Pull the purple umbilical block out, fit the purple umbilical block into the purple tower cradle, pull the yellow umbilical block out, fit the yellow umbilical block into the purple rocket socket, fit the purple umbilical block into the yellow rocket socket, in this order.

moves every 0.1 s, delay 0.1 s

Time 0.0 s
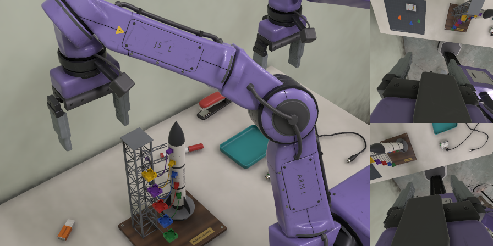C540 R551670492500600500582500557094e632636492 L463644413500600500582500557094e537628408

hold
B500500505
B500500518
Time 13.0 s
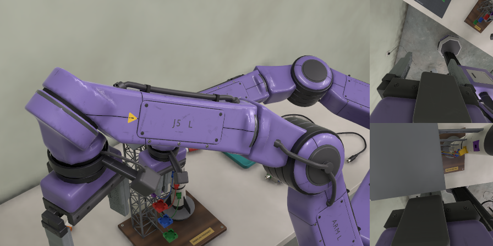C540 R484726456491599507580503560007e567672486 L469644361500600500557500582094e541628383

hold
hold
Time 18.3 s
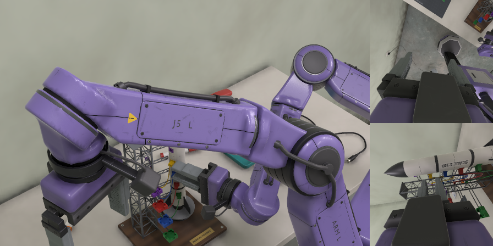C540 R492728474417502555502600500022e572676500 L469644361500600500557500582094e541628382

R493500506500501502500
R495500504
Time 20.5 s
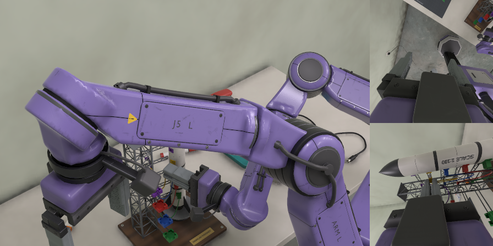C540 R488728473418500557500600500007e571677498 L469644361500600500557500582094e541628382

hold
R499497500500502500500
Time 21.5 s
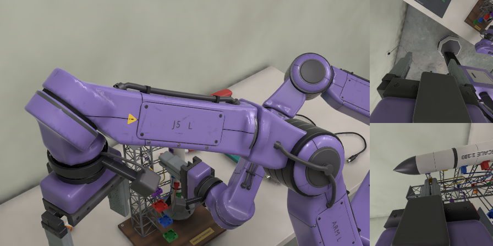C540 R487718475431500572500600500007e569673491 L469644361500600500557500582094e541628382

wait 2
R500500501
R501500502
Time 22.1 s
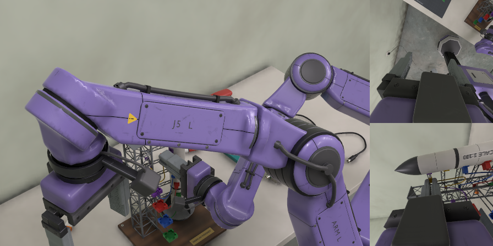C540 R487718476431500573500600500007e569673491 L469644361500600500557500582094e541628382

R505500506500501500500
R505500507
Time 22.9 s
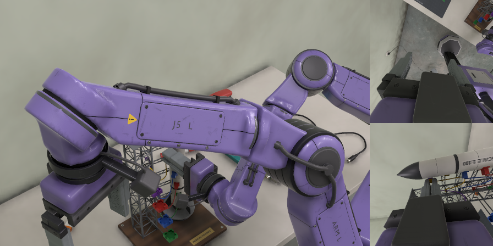C540 R488718477431500573500600500007e570672493 L469644361500600500557500582094e541628382

hold
hold
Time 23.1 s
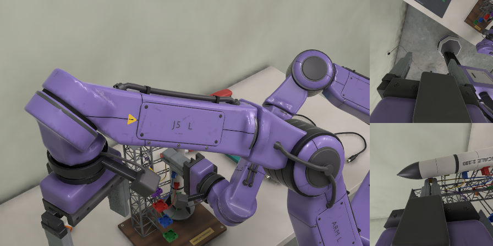C540 R488718477432500573500600500007e570672493 L469644361500600500557500582094e541628382

hold
hold
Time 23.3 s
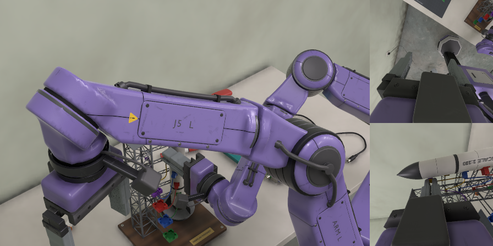C540 R488718477431500573500600500007e570672493 L469644361500600500557500582094e541628382

R500500500500500500515
R500500501
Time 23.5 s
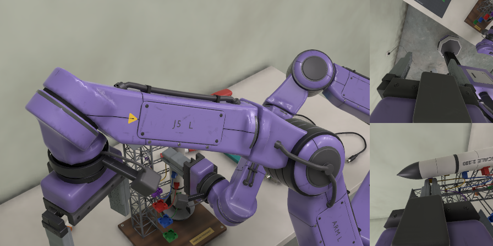C540 R488718477432500573500600500009e570672493 L469644361500600500557500582094e541628382

hold
hold
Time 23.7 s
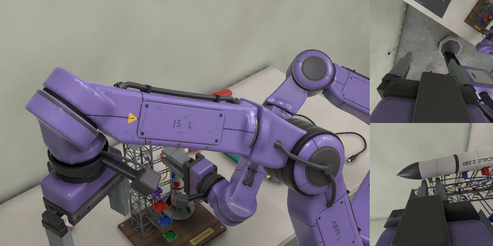C540 R488718478431500573500600500022e570672493 L469644361500600500557500582094e541628382

hold
hold
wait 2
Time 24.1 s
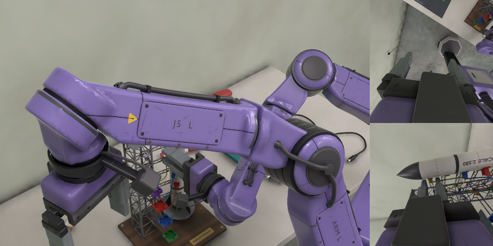C540 R488718478431500573500600500022e570672493 L469644361500600500557500582094e541628382

hold
R502500498
R504500496
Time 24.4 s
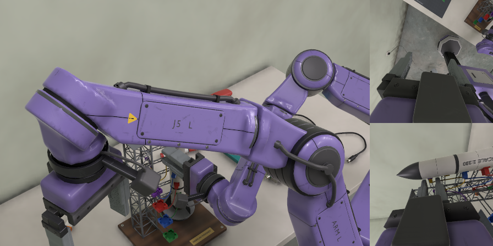C540 R488718478431500573500600500022e570672493 L469644361500600500557500582094e541628382

R507500492500498497500
R508500488500495493500
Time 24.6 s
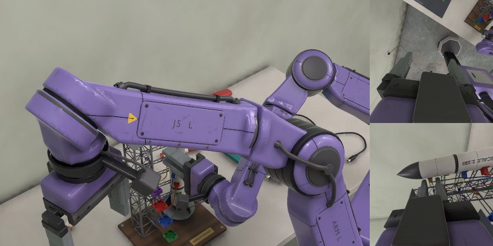C540 R489718477431500573500600500022e570671492 L469644361500600500557500582094e541628382

R508500486500492488500
R508501485500490484500
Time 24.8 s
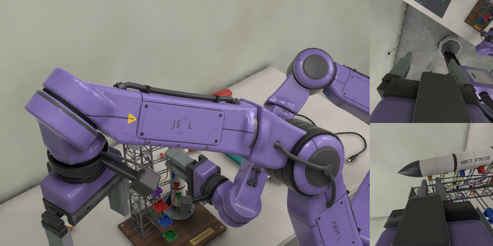C540 R490718475430503571504600500022e570671493 L469644361500600500557500582094e541628382

R507501486499489482500
R506502486499488481500
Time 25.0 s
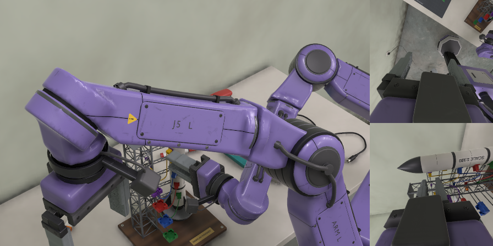C540 R492718471425512565516599501022e573669498 L469644361500600500557500582094e541628382

R504502487499488481500e511506523
R502503487499488481500
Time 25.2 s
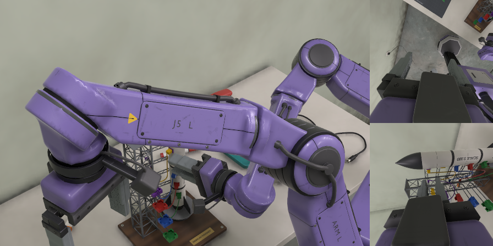C540 R493719469422522559529596502022e575670502 L469644361500600500557500582094e541628382

R500503488499488482500
R498504489499487482500
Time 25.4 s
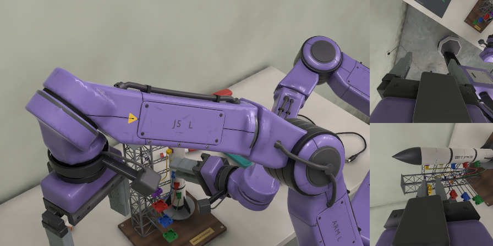C540 R494719466421532553540592504022e577672505 L469644361500600500557500582094e541628382

R498504490500487482500
R498504490500488481500
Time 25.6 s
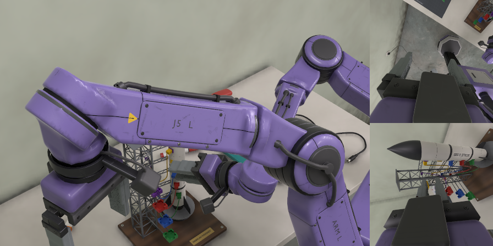C540 R493720464422541546550586507022e578673508 L469644361500600500557500582094e541628382

R498504490499488481500
R497503490499488481500
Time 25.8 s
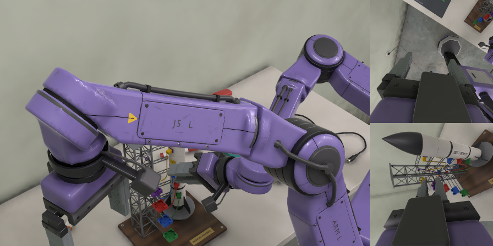C540 R493721463423548542557581511022e579673508 L469644361500600500557500582094e541628382

R497503490499488481500
R498503490499488481500
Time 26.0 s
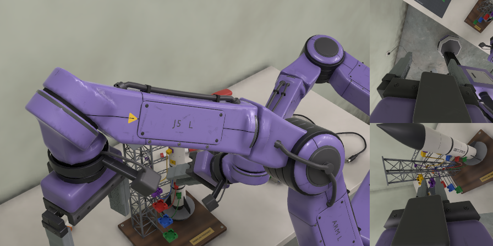C540 R492722461428560535568572516022e579674509 L469644361500600500557500582094e541628382

R498504490499488481500
R498503490499487481500
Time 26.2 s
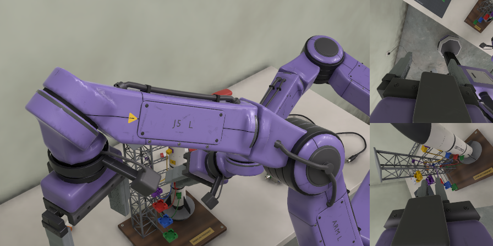C540 R492722459434569529575563522022e579674509 L469644361500600500557500582094e541628382

R498503490499488481500
R498503490499488482500
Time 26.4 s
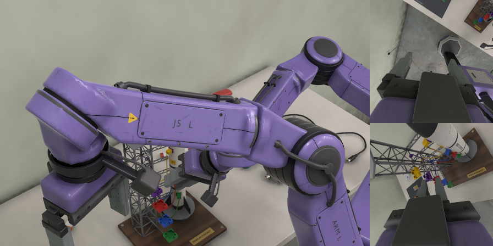C540 R492723457439575525579556526022e578674509 L469644361500600500557500582094e541628382

R497503491499488482500
R497503491499488481500
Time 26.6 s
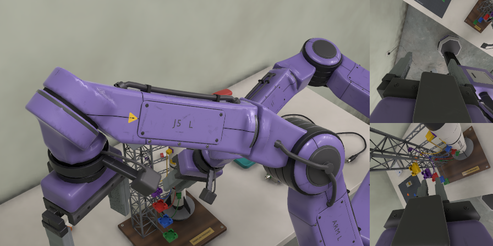C540 R491723455447582520583546532022e577674507 L469644361500600500557500582094e541628382

R496503494499488481500
R494503497499488481500
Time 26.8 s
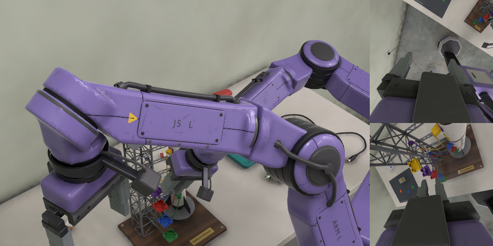C540 R490724454456588516585536538022e575674504 L469644361500600500557500582094e541628382

R492503501499487482500
R490503505500488482500
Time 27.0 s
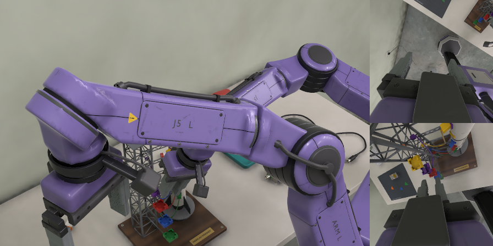C540 R489725453469594511585523547022e571674498 L469644361500600500557500582094e541628382

R489503507500488482500
R490503507500489483500
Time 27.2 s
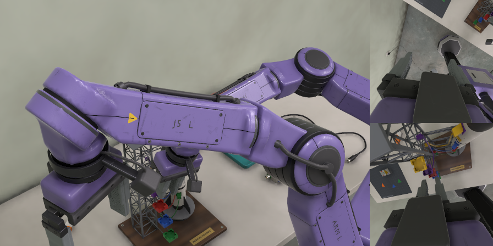C540 R488725454476597509584516552022e570674496 L469644361500600500557500582094e541628382

R492505505500491487500
R494505504500494492500
